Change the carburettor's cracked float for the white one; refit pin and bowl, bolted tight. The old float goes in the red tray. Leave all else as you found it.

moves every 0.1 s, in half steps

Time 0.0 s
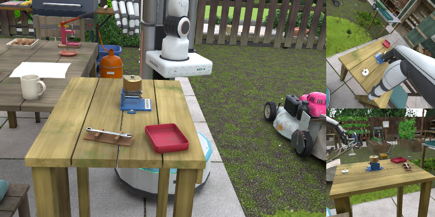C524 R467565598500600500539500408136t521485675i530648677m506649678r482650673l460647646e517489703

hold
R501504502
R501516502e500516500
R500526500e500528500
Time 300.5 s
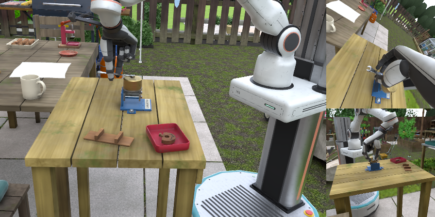C524 R460594535500600500516500599018t522545677i534585678m509584678r487561580l468560572e551503540

R507496526500516500500
R508496525500518500500
R509496527500518500500
R509494527500518500500
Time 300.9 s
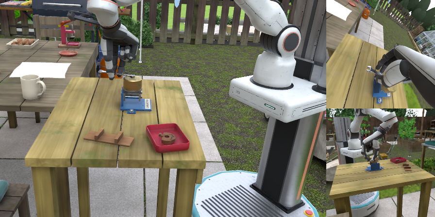C524 R460594537500600501528499596018t522545677i534585678m509584678r486561580l468560572e550505541

R511494526499518498500
R511496526499518498500t500526491
R511496526500518500500
R512496523500518500500t499527491
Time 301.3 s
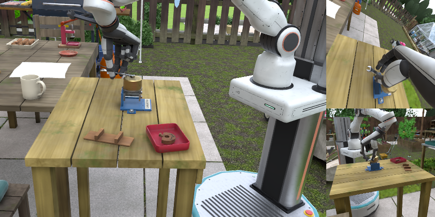C524 R462594539500600501540499592019t522544677i534585678m509584678r486561580l468560572e548507542

R514496522500518500500
R515496524499518498500
R515494524499516498500t500528491
R514496522500516500500t499529490
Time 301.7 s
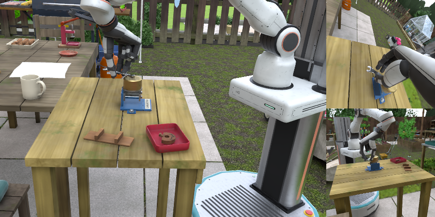C524 R463594541500600501550499587019t522544677i534585678m509584678r486561580l468560572e546508543

R512496519500512500500
Rt500530490
hold
Rt500530490
Rt500531490
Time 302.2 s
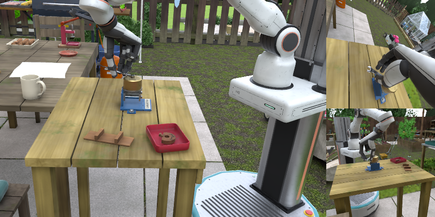C524 R464594542500600501555499583019t521544677i534585678m509584678r486561580l468560572e546509544

R513496516498506501500t501531490
R516496519498514501500
R518494518499516498500t501531489
R518496518499518498500t501532489
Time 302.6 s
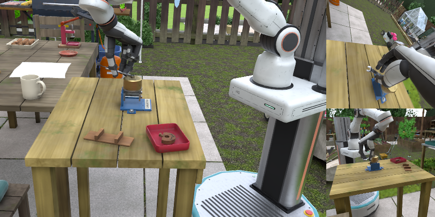C524 R465594543500600501561499579019t521544677i534585678m509584678r486561580l468560572e545509545

R519496519500518500500t500533489
R519494519500518500500
R519494519499516498500r501500500
R520494517497512499500t501534488
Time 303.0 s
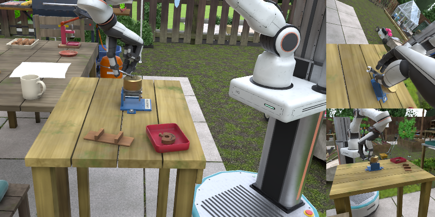C524 R466594544500600501570499571020t521543677i534585678m509584678r486561580l468560572e544509546

R520494517
R522494516t501535488
R522494516500502500500r499500500
R522494516t501536487
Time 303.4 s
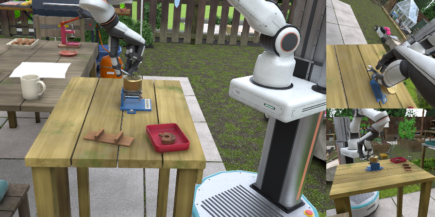C524 R469594546500600501573499569020t521543677i534585678m509584678r487561580l468560572e546507547

R521492514t501536487
hold
hold
Rt500537486
hold
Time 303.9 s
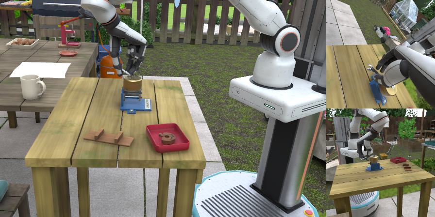C524 R470594546500600501573499569020t522543677i534585678m509584678r486560580l468560572e546506547

R516494510
R520492512
R523492515t499537486
R524492517
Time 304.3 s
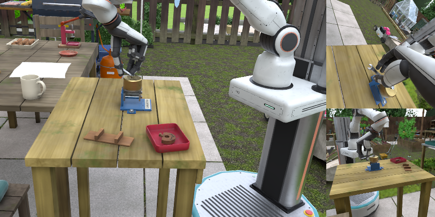C524 R471594547500600501573499569020t523543677i534585678m509584678r486560580l468560572e547505548

R523492515t498538485
R523494513
R520494512t497542484
hold
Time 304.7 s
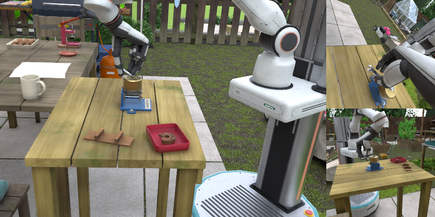C524 R471594548500600501573499569024t523539678i534585678m509584678r486560580l468560572e548504548

Rt497543484
Rt496541484i500503500m500505500r500498503l501497503
R515494508r500497509l501499503
R510494506496502497500t496542484l501499506
R503494501495506496500t496542484m500501500r500499504l501499504
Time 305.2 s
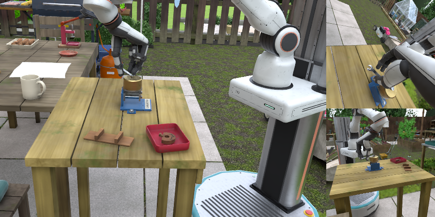C524 R471594547501600501573499568027t522540677i534588678m509588678r486557587l469558576e547505548

R498494496497506495500r500500503l502496505
R494494492496506493500t497537485r500500503l501498505
R490494489495508494500t497534487l500499505
R488492490495508496500t497528488r500500503
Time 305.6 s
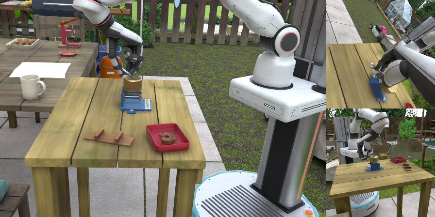C524 R469595546506600499577496564015t520552674i534588678m509589678r486557591l470555582e541515548

R489490492496506497500t498522491r500500503l500500502
R492490493t499517493
R496492497496502500500t500512495
R502492499t501507497
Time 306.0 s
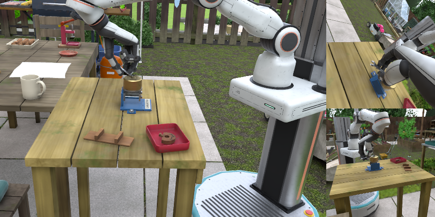C524 R466595544509600497579495561005t518562671i534588678m509589678r486557594l469555585e537521547

Rt501503499
Rt502499501
R503494501t502496502
Rt502494502
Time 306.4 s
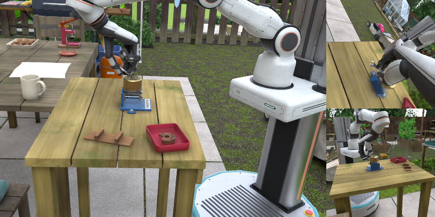C524 R466594543509600496579495561007t519559672i534588678m509589678r486557594l469555585e537521547

Rt502492502
Rt501491502
Rt501490503
hold
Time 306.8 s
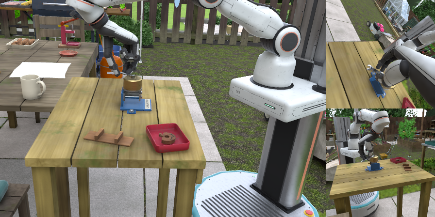C524 R466594543509600496579495561018t521548675i534588678m509589678r486557594l469555585e537521547

Rt500496501
Rt500501500
Rt500506499i500498500m500497499r500500499l501501499
Rt500501500i500499500m500499500r499500500l501500500
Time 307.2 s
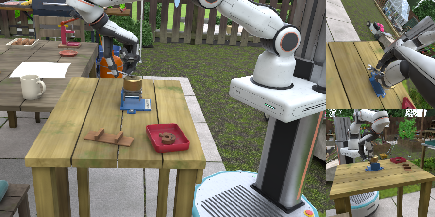C524 R466594543509600496579496561020t522547676i534588678m509588678r486557594l470555584e537521547

Rt500504499i500498499m500498499
Rt501512497i499494498m499494498r500500497l500500498
Rt500499500i500501500m499500500r501500500l500500501
Rt500505499i500498500m500498500r500500498l500500499
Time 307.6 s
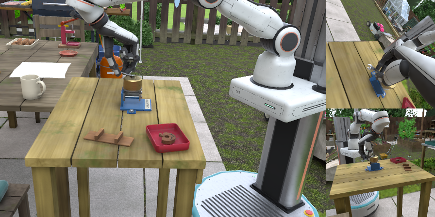C524 R466594543509600496579496561009t522553675i533584677m508584676r486557592l470555583e537521547

Rt501508497i499496499m500497499r500500496l501501496
Rt501511497m500495498l501501496
Ri499496499r500500496l501501496
Rt500505498r500501496l501501497
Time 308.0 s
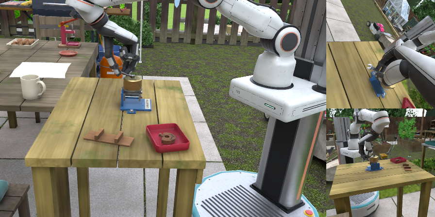C524 R466594543509600496579496561007t522554675i533583677m508583676r486557588l470556580e537521547

Rt500504499i500497500m500498500r500501496l501501497
Rt500503499i500498500m500499500r500501496l500501497
Rt500502500i500499500r500501496l500501497
Rt500501500m501500500r499501496l500501497
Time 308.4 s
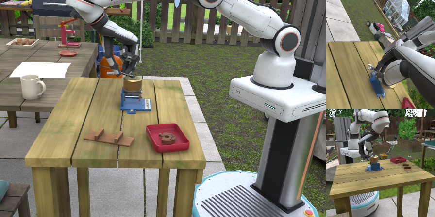C524 R466594543509600496579496561008t522553675i533583677m509583677r486558583l470558576e537521547

Rt500499501i500501500m500501501r499502498
Rt500499501m500502501r499501501l500500501
Rm500501500r500500504l501499503
Rt500496501i501502501m500502501r500498512l501497510
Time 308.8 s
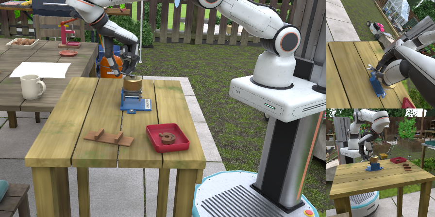C524 R466594543509600496579496561011t521551676i533583677m509584677r486559582l469558575e537521547

hold
Rt500496500
Rt500499500l500500502
hold
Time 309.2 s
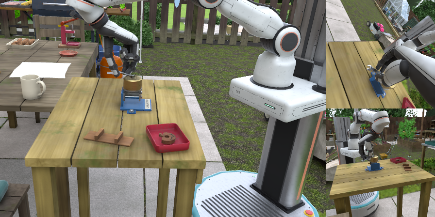C524 R466594543509600496579496561016t521547677i534585678m509585678r486557593l470555584e537521547

hold
R503500501500496500500
R503500501500494500500
R508498503500500500500
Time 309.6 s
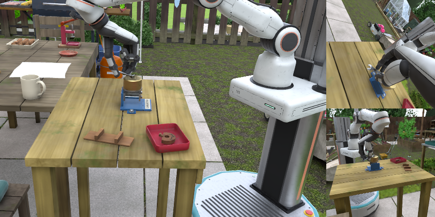C524 R466594543509600496578495563016t521548677i534585678m509585678r486557593l469555585e537521547

R512496505501506502500
R513494507505508504500
R514492506507508505500
R517490502508510507500
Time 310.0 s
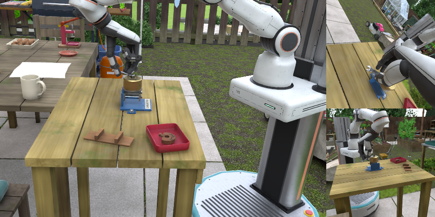C524 R467593545507600498580496559018t521546677i534585678m509585678r486557593l469555585e539517548

R518490500508510507500t500503499
R516492496
R513496491t499505499
R511498490501500497500t499506499
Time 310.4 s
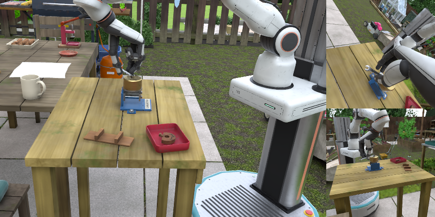C524 R470592544503600502584497555020t522544677i534585678m509585678r486557593l469555585e542513547

R510498493t499507498
R507500496t499508498
Rt499509498
Rt499509498
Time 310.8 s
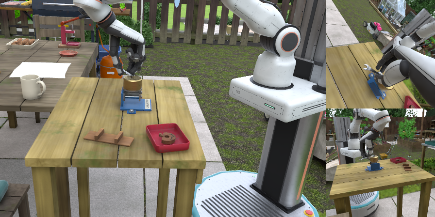C524 R471592543503600503584496555019t522545677i534585678m509585678r486557593l469555585e542513547

Rt499510498
R505498502500500500500t499506499i500496500m500496500
R505498502500504500500t499504499i500494500m500494500
R505498502500506500500t499503499i500494500
R503500501i500493500m500494500
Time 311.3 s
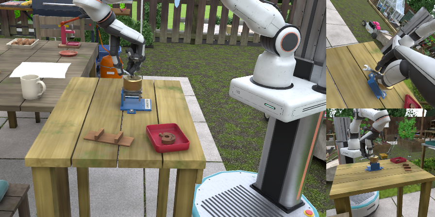C524 R471592543503600503585496552015t522543678i534579679m509580678r486557593l469555585e542513547

Ri500494500m500494500
Ri500495499m500494499
R503498501t500508498i499499499m500499499r500500499l501500499
R502498499t500512497i499499498m500500498r500500496l501501496
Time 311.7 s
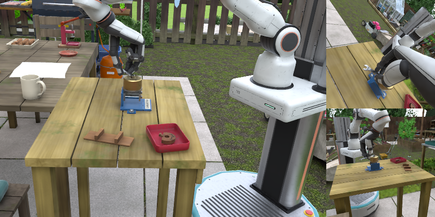C524 R471592543503600503585496552009t522544677i533574678m509575678r486557593l470555584e541513547

Rt500513497i499499499m500500498
R502498499r500500496l501501496
R502498499r500500496l501501496
R502498499500498500500i499498499m500498499r500501496
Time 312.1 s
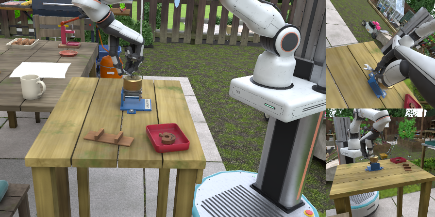C524 R470592543503600503585496553007t522547677i533575677m509576677r486558587l470557579e541514547

R500498500500494500500r500501496l500501497
R498498496500488500500r500501496l500501497
R495498496500486500500i500497499r500501496l500501497
R496498497500490500500t500508498i500496499r500501496l500501497
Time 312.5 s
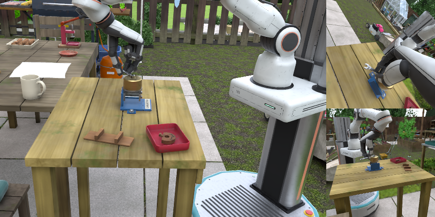C524 R469592542503600503581495559007t522548677i533576677m509576677r486559582l469558575e541514545

R499498498l500501497
Rr499502498
hold
hold
R503498501497498499500
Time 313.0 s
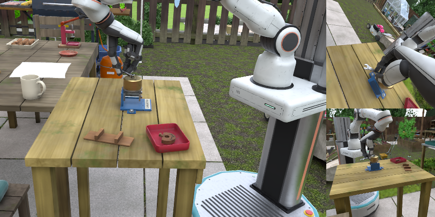C524 R469592542503600503580495560007t522548677i534575678m509576677r485560580l469559572e541515545

R504498503494498497500
R502498504495496496500
R499496503496496497500
R503496501497502499500
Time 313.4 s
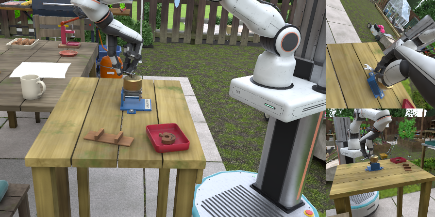C524 R469592542506600500578496562007t522548677i534575678m509576677r485560580l469559572e541515546

R506496503497508499500
R505496504496506497500
hold
R499498498497496499500
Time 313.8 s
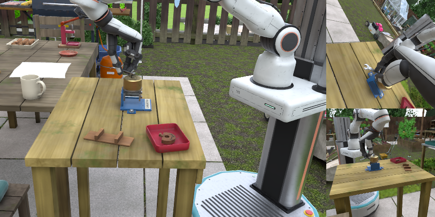C524 R469591542507600497580496559007t522548677i534575678m509576677r485560580l469559572e540516547

R498496496497490499500
R502496499499494498500
R503496501499502498500
R502496504
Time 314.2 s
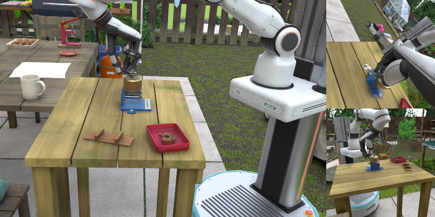C524 R469591542509600496579495561007t522548677i534575678m509576677r485560580l469559572e539517547

R500496504t501508498i498495498r500501499
hold
R501498502
hold
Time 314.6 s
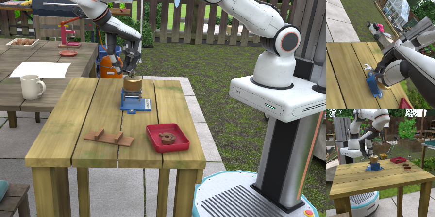C524 R469591542509600496579495561006t522548677i533575678m509576677r486561580l469559572e539517547

hold
R504492500
R504484498500494500500
R503478492500482500500
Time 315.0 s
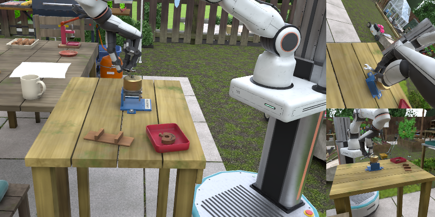C524 R469589542509600496577495564006t522548677i533575678m509576677r486561580l469559572e540516547

R502476486501468502500
R501480477501460502500
R502488470501458502500
R501494468501456502500
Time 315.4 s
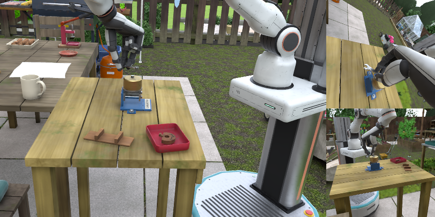C524 R468586537509600499554496584006t522548677i533575678m509576677r486561580l469559572e544511542

R502496465501456502500
R501496463501456502500
R501496463501458502500
R502496465501458502500
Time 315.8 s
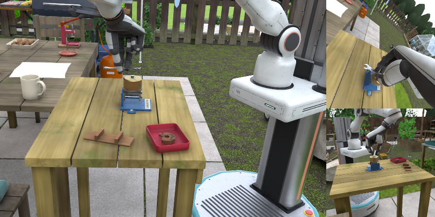C524 R468585529509600503523495597006t522548677i533575677m509576677r486561580l469559572e551505538

R502498465499456503500
R501496463499456503500
R500496466499456503500
R500498466499456503500
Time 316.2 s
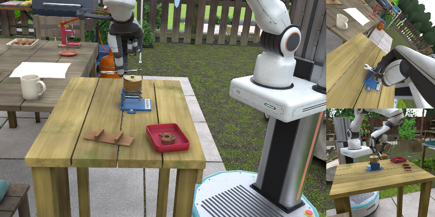C524 R468585522507600505493496600006t522548677i533575677m509576677r486561580l469559572e558499535

R502496465499456503500
R502496465499456503500
R500496466499456503500
R501496468499458503500
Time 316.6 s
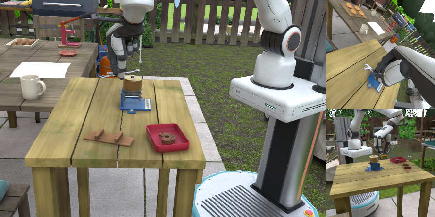C524 R468585513504600507456495590006t522548677i533575677m509576677r486561580l469559572e566493535

R501498468499458503500
R501500468497456504500
R501500468496456502500
R501500468498456501500
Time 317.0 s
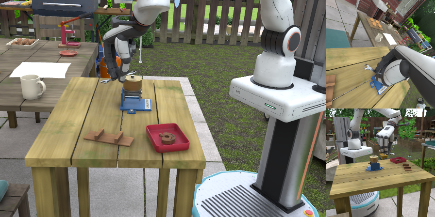C524 R468586505501600507429496570006t522548677i533575677m509576677r486561580l469559572e572488537

R501502468498456501500
R500504470496458502500
R500506475496460502500
R500504487499474503500
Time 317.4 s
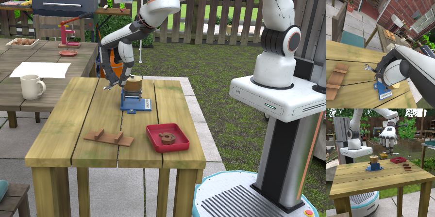C524 R468588498499600506411496546006t522548677i533575677m509576677r486561580l469559572e577484540

R501500497
hold
hold
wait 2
R500498504
